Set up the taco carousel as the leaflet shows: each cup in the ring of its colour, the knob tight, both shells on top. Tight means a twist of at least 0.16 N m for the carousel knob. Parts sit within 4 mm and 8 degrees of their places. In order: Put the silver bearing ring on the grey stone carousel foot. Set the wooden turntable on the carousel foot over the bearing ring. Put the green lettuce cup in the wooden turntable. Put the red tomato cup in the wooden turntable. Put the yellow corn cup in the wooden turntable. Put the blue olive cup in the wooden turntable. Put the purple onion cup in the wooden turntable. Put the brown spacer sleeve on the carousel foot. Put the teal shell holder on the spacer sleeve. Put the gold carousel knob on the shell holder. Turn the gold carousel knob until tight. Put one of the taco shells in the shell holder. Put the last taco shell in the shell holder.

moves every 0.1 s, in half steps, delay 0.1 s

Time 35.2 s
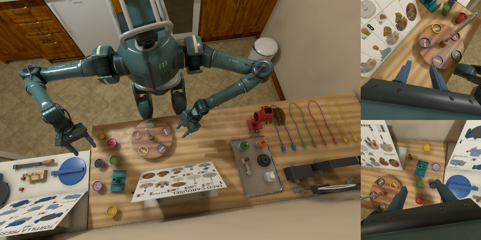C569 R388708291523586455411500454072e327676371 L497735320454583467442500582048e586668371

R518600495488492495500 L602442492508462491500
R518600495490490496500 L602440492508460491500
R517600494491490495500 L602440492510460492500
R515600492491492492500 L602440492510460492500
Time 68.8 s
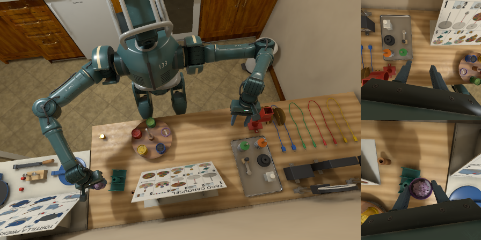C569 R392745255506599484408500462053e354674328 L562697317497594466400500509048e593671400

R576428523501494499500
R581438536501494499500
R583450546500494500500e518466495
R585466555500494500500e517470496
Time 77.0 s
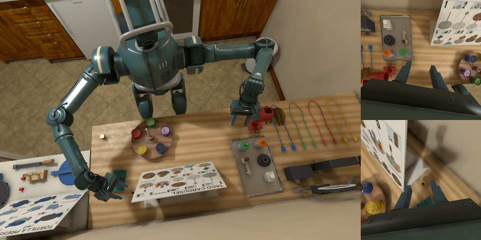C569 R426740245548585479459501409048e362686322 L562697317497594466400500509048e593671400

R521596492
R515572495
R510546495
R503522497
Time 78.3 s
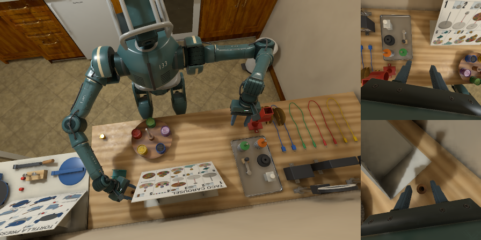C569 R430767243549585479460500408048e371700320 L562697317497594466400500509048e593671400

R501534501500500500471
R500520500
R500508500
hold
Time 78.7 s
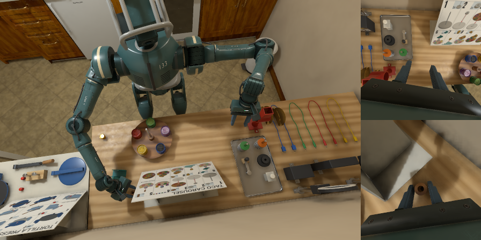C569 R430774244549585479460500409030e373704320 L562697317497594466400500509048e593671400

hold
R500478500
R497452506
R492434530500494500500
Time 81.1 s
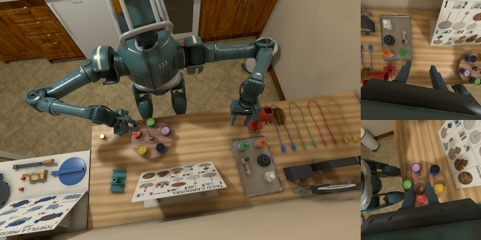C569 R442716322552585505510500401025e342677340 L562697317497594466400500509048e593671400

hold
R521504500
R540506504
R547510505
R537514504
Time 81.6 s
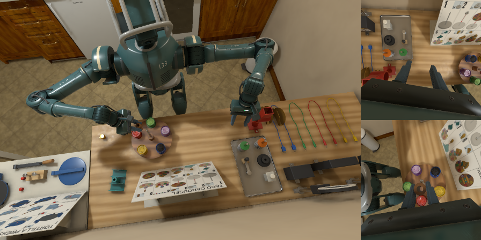C569 R446716322552585505510500401025e345677337 L562696317497594466400501509048e593671400

R521520503
R507526501
R500526500
R499522501
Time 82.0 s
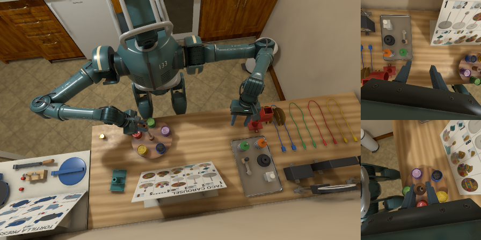C569 R452721322552585505510500400025e349678332 L562697317497594466400500509048e593671400

R500512500
R500504500
hold
hold
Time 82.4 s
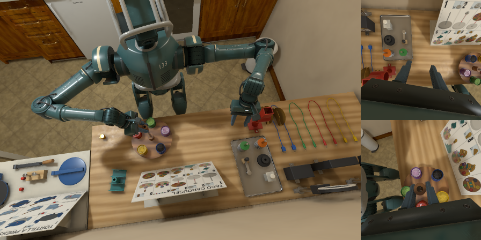C569 R451724322552585505510500400025e349679332 L562697317497594466400500509048e593671400

R500518500e500502500
R500540500e497510500
R499562501e501520499
R499574501500498500500e501532499 Le500504497
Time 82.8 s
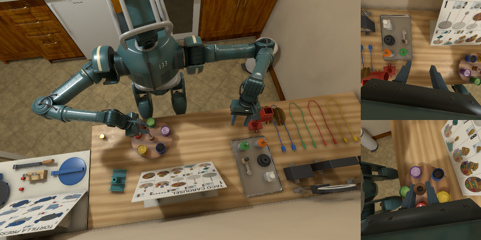C569 R451729322553585505510500401025e349680332 L562697317497594466400500509048e593671400

R500580503e504538498
R499576501e504532498
R499564501
R499548501
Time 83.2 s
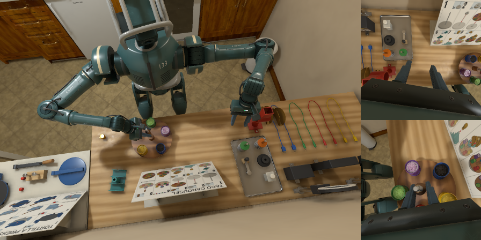C569 R451746322553585505511500401025e349687332 L562697317497594466400500509048e593671400

R497534503501500501500
R497526503501500501513
R497516503
R499506501
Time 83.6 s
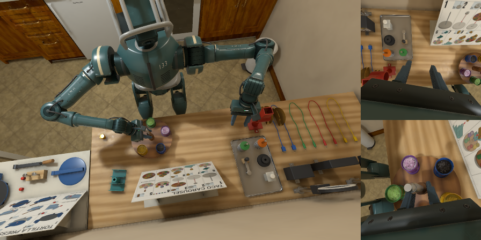C569 R451752323553585506510500401032e350691332 L562697317497594466400500509048e593671400

R501502499
hold
R500500500
hold
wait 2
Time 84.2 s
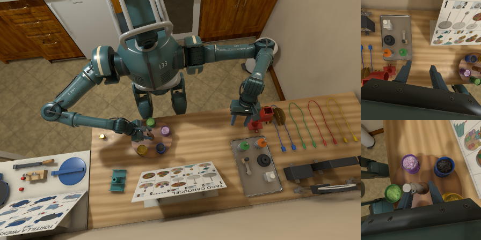C569 R451753323552585506511500401038e350691332 L562697317497594466400500509048e593671400

R479486497
R456472492500500500510
R438468476500502500500
R429474457500502503500
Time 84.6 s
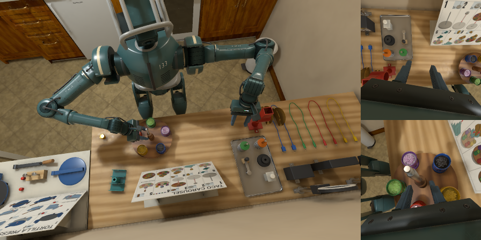C569 R445749321553585506510500401048e346689336 L562697317497594466400500509048e593671400

R430492431500504506500
R436506412500506506500
R440516402500508506500
R442518401499508507500e508494488
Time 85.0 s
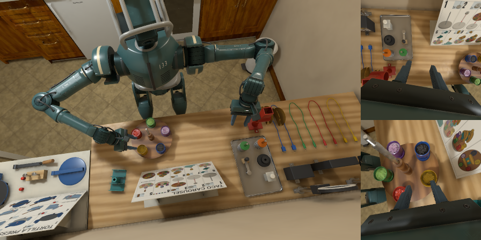C569 R431748306550586504507501400048e340687342 L562697317497594466400500509048e593671400

R442518404499508507500
R443518402499508507500
R440520402499508507500
R440518402499506507500
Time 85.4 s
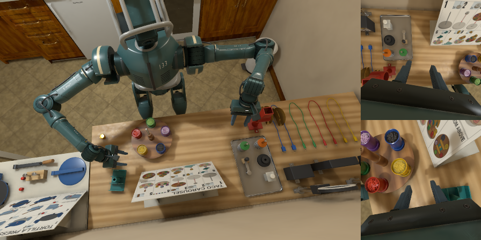C569 R418751285546589501501501400048e343687339 L562697317497594466400500509048e593671400

R442516406499506507500
R446514413500508506500
R460512434499506504500
R475508456499504504500
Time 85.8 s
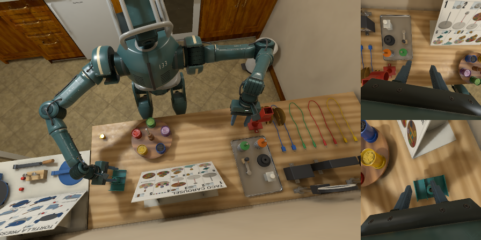C569 R407754265543590499496501400048e349689332 L562697317497594466400500509048e593671400

R488504478
hold
hold
hold
R500518500
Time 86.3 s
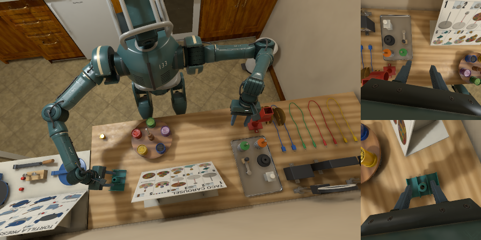C569 R404755261542591498495500400048e353690330 L562697317497594466400500509048e593671400

R500536500
R499546501
R499544501
R500540500
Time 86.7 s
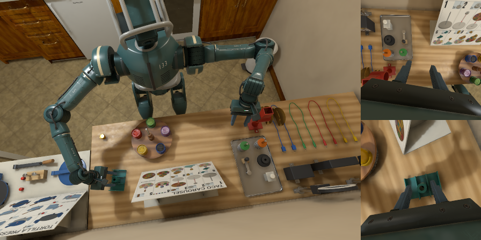C569 R404761261542591498495500400048e354693329 L562697317497594466400500509048e593671400

R500534500500500500471
R500520500
hold
R500500500
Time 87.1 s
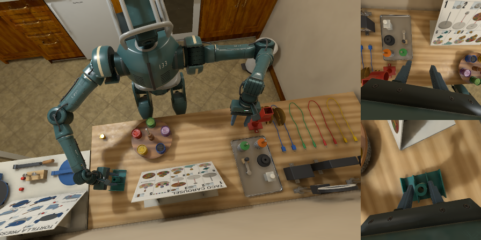C569 R404768261542591498495501400033e355696329 L562697317497594466400500509048e593671400

hold
hold
R500478500
R502454504
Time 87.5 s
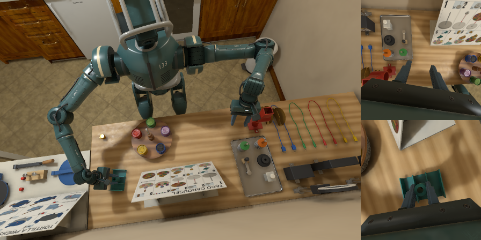C569 R404768261542591498495500400026e355696329 L562697317497594466400500509048e593671400

R510432522500498500500e473462518
R518428546500496500500e464460524
R526428564500494500500e460462532
R530432574501494499500
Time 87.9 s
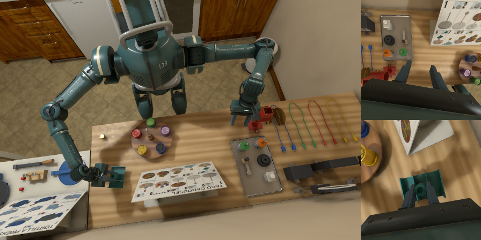C569 R406756266542591498496500400025e350689332 L562697317497594466400500509048e593671400

R532432578501494499500
R532434578501494499500
R532434578501494499500
R532434578501494499500
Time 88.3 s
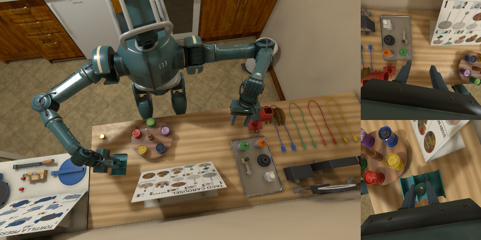C569 R413742282542591500501500400025e342684340 L562697317497594466400500509048e593671400

R532432578501492499500
R532432578501492499500
R532432578500494500500
R533434576500494500500e495474512
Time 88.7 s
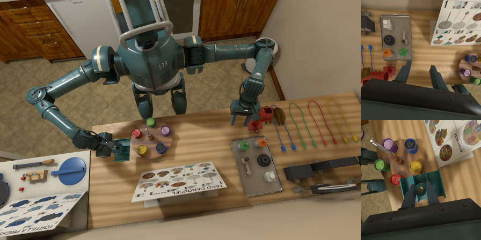C569 R419728299542591502505500400025e338680345 L562697317497594466400500509048e593671400

R532438575501494499500
R529442569501494499500
R521456551
R514472532503496500500
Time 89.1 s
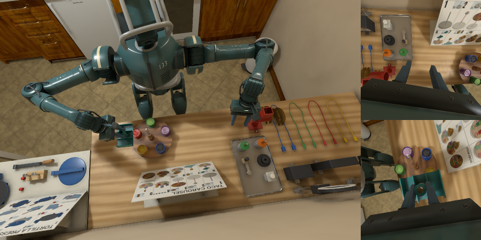C569 R425715315542591504509500400025e337675348 L562697317497594466400500509048e593671400

R508486515
hold
hold
hold
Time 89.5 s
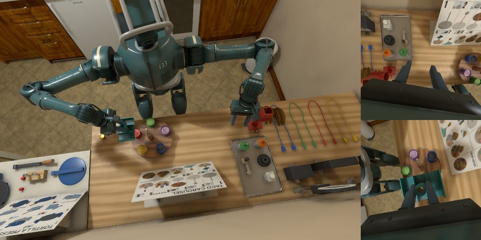C569 R427711320542591505511501401025e337674347 L562697317497594466400500509048e593671400

R520500502
R541500505
R558502507
R567502507499500499500
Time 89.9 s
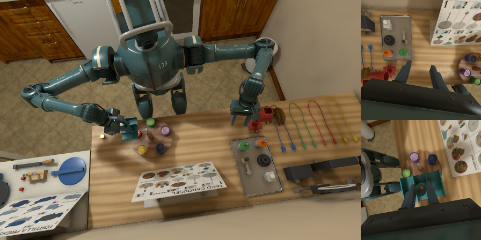C569 R433711320541591505511501401025e339673344 L562697317497594466400500509048e593671400

R570502507e546482450
R566502508
R554506506
R538512505
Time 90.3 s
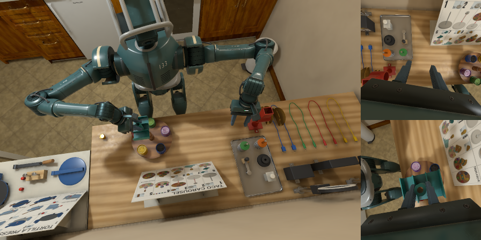C569 R447712322542591505511500401025e349670333 L562697317497594466400500509048e593671400

R520518502
R506524503
R499524501
R497522500
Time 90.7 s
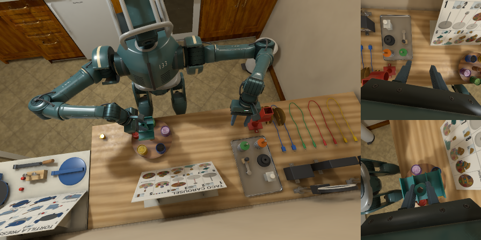C569 R451716323542591505511500401025e354671329 L562697317497594466400500509048e593671400

hold
R500504500
hold
hold
R500524500
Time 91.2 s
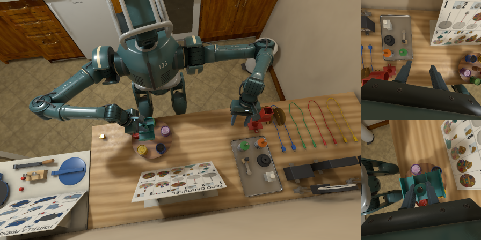C569 R451719322542591505511500401025e353672329 L562697317497594466400500509048e593671400

R500550500
R499562501
R499560501e499518499
R499548501e499514499
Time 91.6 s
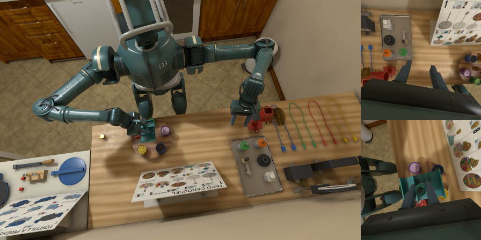C569 R451729322542591505511500401025e353676328 L562697317497594466400500509048e593671400

R499534501501500501512
R497518500
hold
R500500500
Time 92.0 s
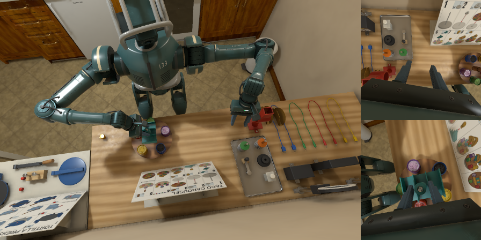C569 R451735322542591505511501401037e354679328 L562697317497594466400500509048e593671400

R500500500
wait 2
R499474499
R493454499499502501515
R459466501499512507500
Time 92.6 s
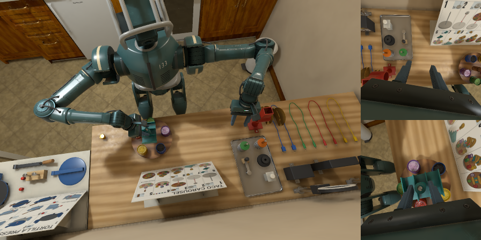C569 R450732322542591505511501401037e353678328 L562697317497594466400500509048e593671400

R421494504499522513500
R398520505499528516500
R391534507501530517500
R391542507504530517500
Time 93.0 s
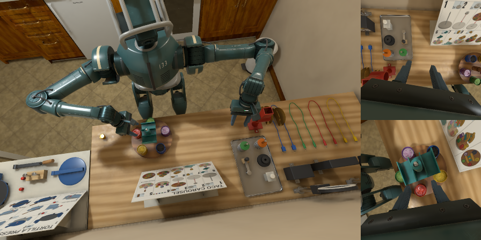C569 R433732323534594498494500400052e344677338 L562697317497594466400500509048e593671400

R391546507504530517500
R393550508504530517500
R396550508505530518500
R396552508505528518500
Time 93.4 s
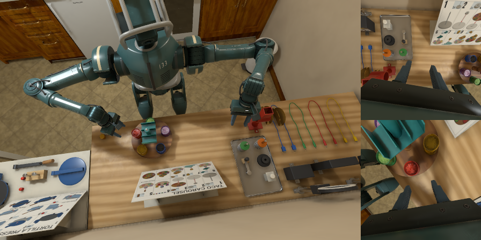C569 R410742324522597494472501404052e332681357 L562697317497594466400500509048e593671400

R396556508506528517500
R398558508506528517500
R400560509506528514500
R406558509506526514500
